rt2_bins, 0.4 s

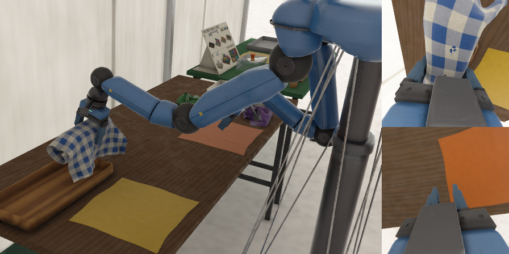R 377 -244 914, 50 -3 -87, -7 -100 0, 36. L 736 192 954, 27 -2 -96, -96 5 -27, 81. Base. Camera -98 1415 1632, 32 -86 -40, -92 -38 7

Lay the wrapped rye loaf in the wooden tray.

0 128 128 128 128 128 128 158 128 128 128 128 128 128 43 133 139 128
